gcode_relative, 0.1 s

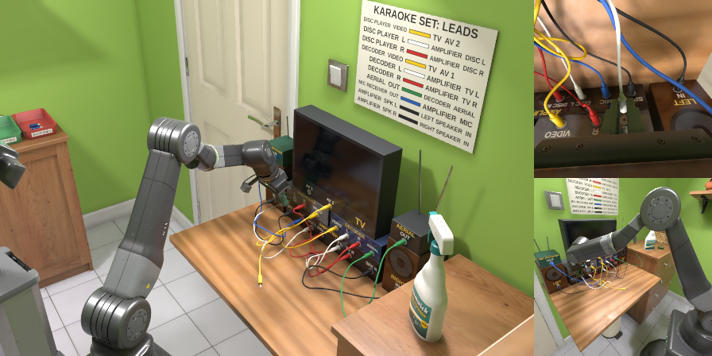R 751 65 902, 40 -11 -91, 25 97 0, 10. Base. Camera -393 -850 1822, 66 57 -49, 65 -76 -1

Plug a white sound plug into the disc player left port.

G91 G1 X0.3 Y-0.2 Z0.2 A0.0 B0.0 C0.0 S0.0
